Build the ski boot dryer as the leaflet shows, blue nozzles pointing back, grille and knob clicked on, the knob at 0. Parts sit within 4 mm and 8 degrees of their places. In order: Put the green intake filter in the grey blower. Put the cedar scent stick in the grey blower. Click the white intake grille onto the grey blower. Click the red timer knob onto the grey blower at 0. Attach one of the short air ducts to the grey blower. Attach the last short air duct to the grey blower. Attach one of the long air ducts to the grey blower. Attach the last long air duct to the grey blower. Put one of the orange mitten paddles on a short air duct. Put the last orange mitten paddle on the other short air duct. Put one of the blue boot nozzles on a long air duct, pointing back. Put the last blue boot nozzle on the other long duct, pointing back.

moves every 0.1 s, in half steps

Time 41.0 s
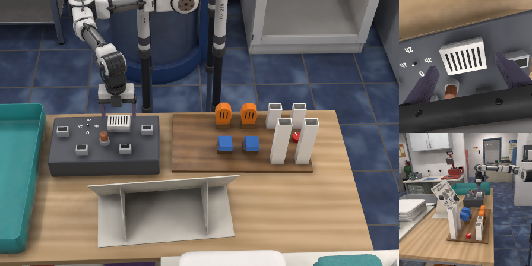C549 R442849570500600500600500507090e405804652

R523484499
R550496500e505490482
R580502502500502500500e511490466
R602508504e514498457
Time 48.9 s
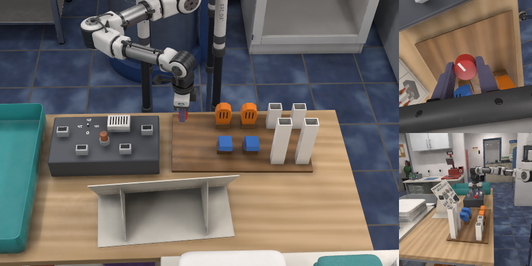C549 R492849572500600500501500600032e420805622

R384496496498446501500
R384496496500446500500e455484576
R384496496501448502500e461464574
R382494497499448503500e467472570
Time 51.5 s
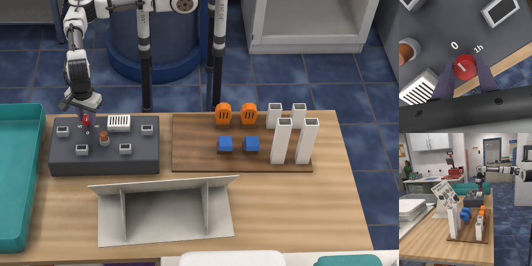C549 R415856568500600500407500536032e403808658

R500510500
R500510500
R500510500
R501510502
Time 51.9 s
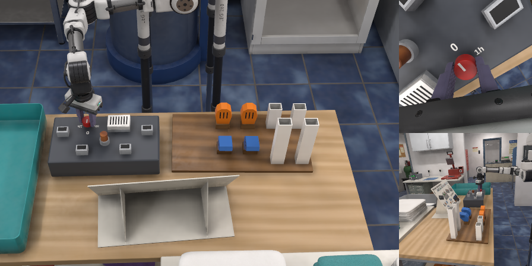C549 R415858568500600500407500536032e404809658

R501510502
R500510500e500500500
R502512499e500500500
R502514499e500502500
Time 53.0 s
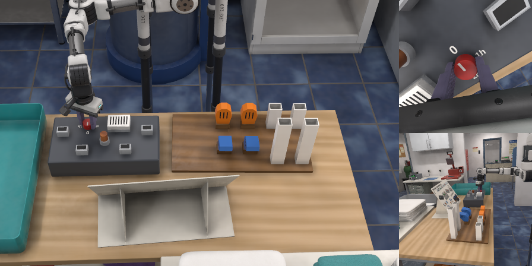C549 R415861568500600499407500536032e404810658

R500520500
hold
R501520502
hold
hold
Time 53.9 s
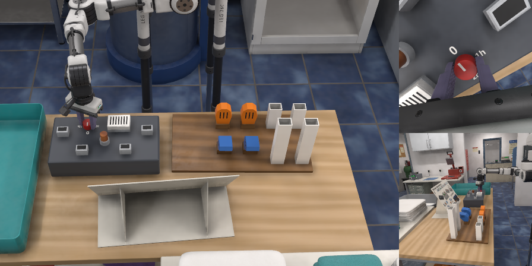C549 R415861568500600499407500536032e403811658

R501494502500500500500
hold
hold
R503496501500500500518
R503500501
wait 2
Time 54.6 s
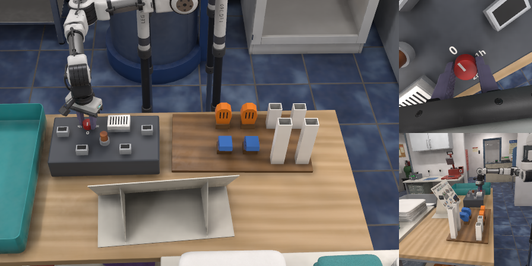C549 R415861568500600499407501536039e403811658

R500500500
hold
hold
hold
hold
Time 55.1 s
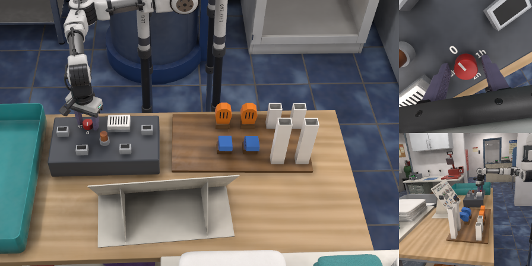C549 R415861568500600499407501536050e403811658

R500476500
R500454500e500470493
R506442501e499460496
R510446501500502500504e497468495
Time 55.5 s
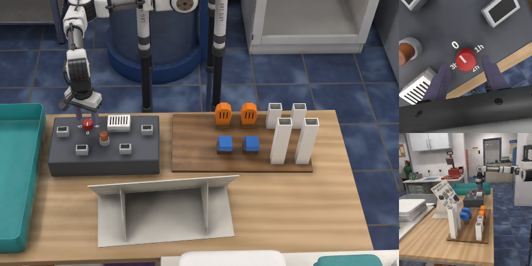C549 R415854568500600499407500536050e403806658

R517462503500504500500
R528476503500506500500
R559488509500512500500
R590492512500520500500e502496489
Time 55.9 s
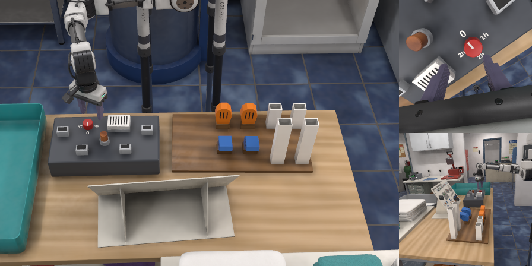C549 R422848569500600499409500541054e403804658

R611498515500524500500e503496486
R615500514502524499500e505496475
R617500516502524499500e510502464
R617500516502524499500e511498459
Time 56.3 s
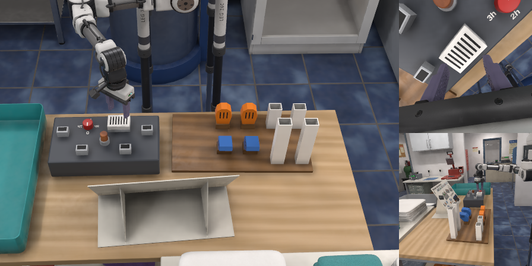C549 R444848573500600500417500556054e405804653

R618498515500524500500e512496456
R617500516500524500500e518494447
R617500516499524498500e522496442
R617500516501524497500e527494436
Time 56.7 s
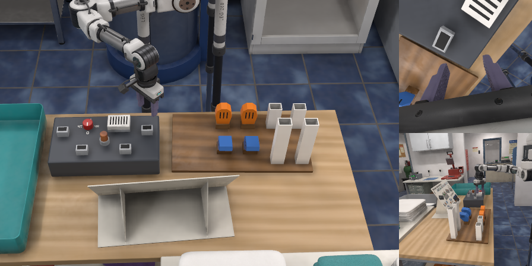C549 R468848576499600499427500569054e408802643

R617498516501524497500e534490429
R617500516502524499500e542490422
R617500516500526500500e544488422
R617500516500526500500e554488418
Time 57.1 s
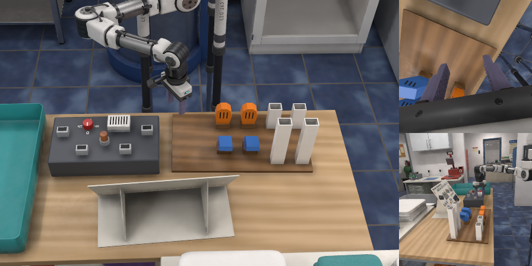C549 R492847580499600500440500580054e416800628

R617500516500524500500e563486417
R618498515501524497500e566488419
R617500516501524497500e578488422
R617500516499524498500e586486423
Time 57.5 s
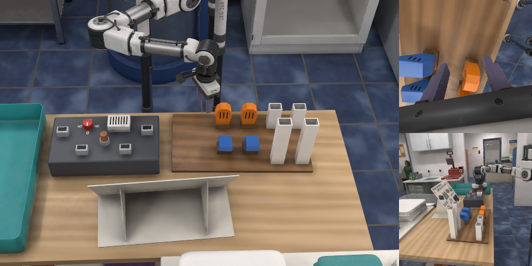C549 R515847583500600500455500589054e430797611

R617502516500524500500e591488427
R618496515499524498500e597484433
R617500516502524499500e601488439
R617498516500524500500
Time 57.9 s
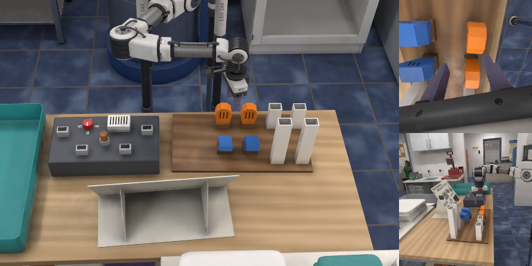C549 R539847587500600500471500596054e450794597

R617500516500524500500
R615502517499524498500e607492462
R611502515499524498500e605492470
R604504515499522498500e601494478
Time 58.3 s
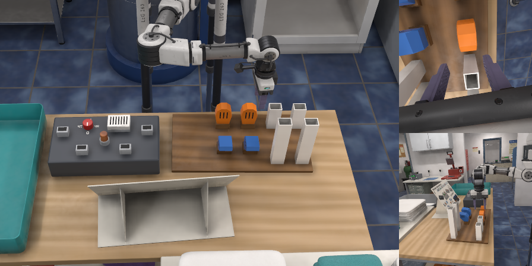C549 R562847590499600500488500599054e472792589

R577506511499516498500
R545510506499510498500
R520512501
R513512501502502499500
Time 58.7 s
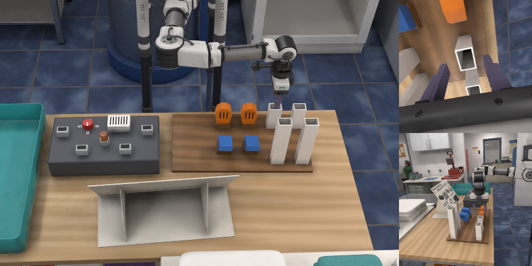C549 R574849592500600500496500600054e484793587

R507508500
hold
hold
hold
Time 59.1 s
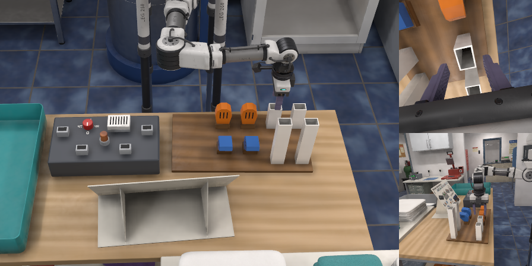C549 R575850592500600500496500600054e484794587

R500512500
R500526500
R500542500
R500550500e502516499
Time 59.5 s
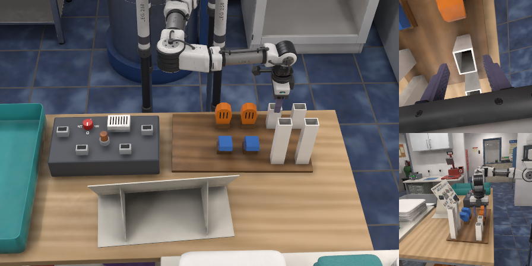C549 R575855592500600501496499600054e484796587

R500550500e502518499
R501542502
R500532500
R500522500
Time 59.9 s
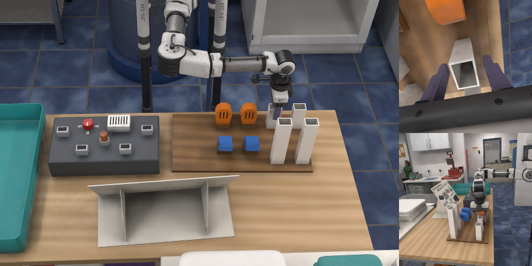C549 R575864592500600501496499600054e485800586

R500510500
R500504500
hold
R500500500498500501460
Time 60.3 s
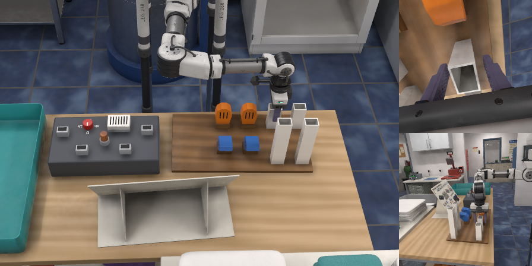C549 R575865592500600500496500600054e485801586

R500500500498500501460
R500500500500500500460
hold
R500500500500500500460
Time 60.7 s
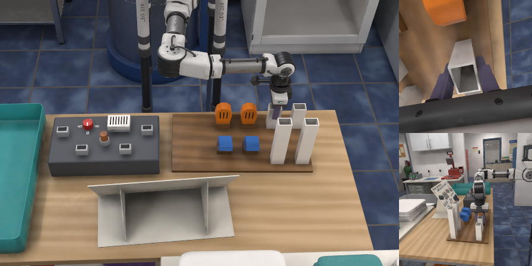C549 R575865592500600500497500600032e485801586

R500500500500500500465
hold
hold
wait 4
R500476500
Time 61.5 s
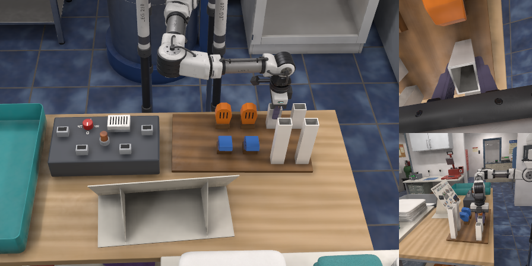C549 R575865592500600500496500600031e485801586

R498450501
R494420499e492460503
R489406498e489448505
R475396495e477446508
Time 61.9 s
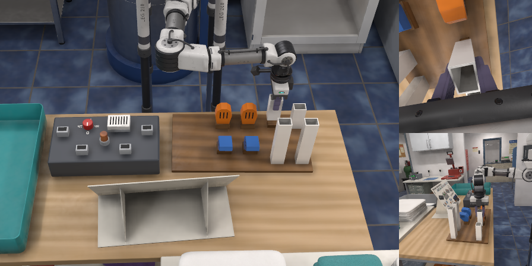C549 R574851592500600500496500600031e483794587

R461398492e465450512
R453420491e456462513
R448448491
R430474489
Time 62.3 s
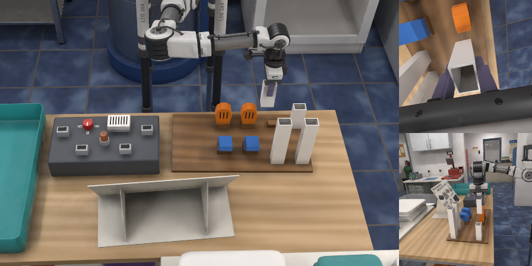C549 R565835590500600500496500600031e475786589

R407488483
R391494481e397504533
R386496480e391506542
R384498481e395508548
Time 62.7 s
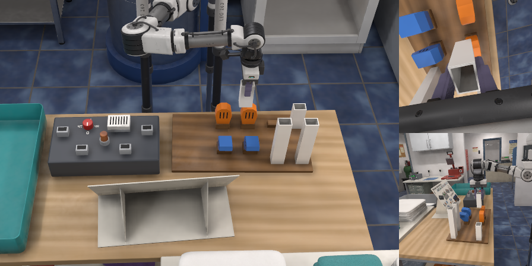C549 R544833586500600500496500600031e455787595

R384500481e399516553
R385498479e405514559
R385498479500498500500e411512564
R384498481e414486577
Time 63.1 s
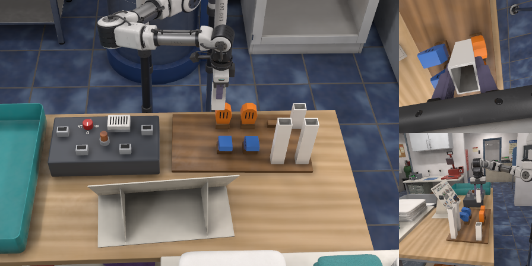C549 R521833582501600500496500600031e435790607

R384498481e422480581
R383496480e431496577
R385498479e440514572
R385498479e447508572
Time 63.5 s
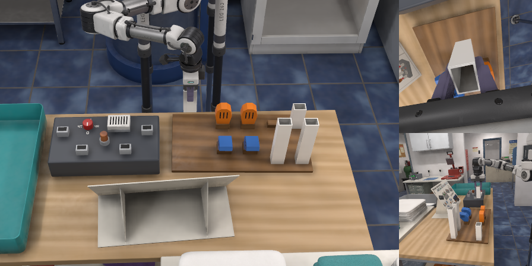C549 R497832578501600500495500600031e420789623

R384498481e453486577
R384498481e461480574
R383498480e467496565
R385498479e471508558
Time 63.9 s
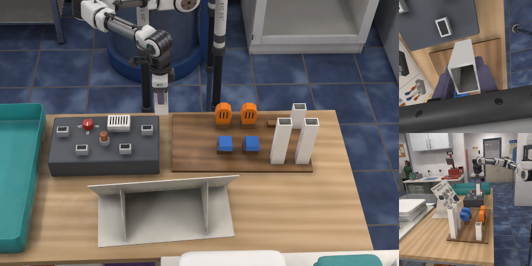C549 R474832574501600500495500600031e412788638

R383498480498498501500e477510552
R384498481e483506543
R384498481e486510536
R386498480501500502500e488508529
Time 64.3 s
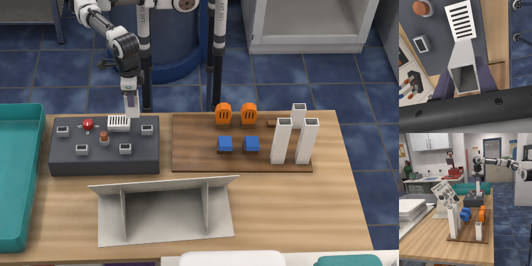C549 R450831569501600499494501600031e407790647

R384500481e491508526
R384500481e493506519
R384500481e496502512
R386498480e499498506
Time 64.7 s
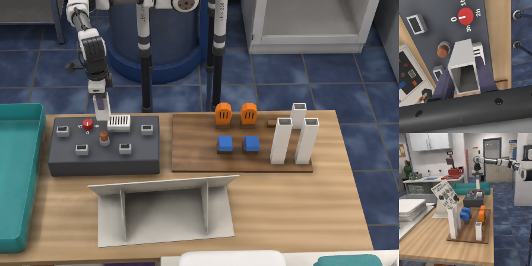C549 R427831565501600500494500600031e406792651

R385498479e502496499
R385498479498498501500e503498491
R390500480e505500482
R418506485e504504481
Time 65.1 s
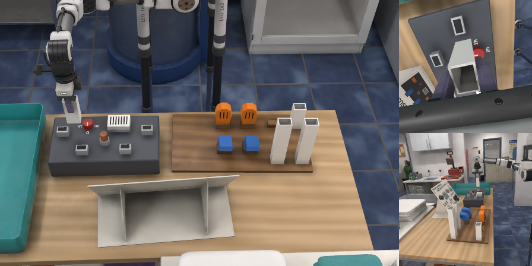C549 R404831561501600500493500600031e406791650

R447512490e503504486
R474514493e501504494
R486516497
R493518497500500500500
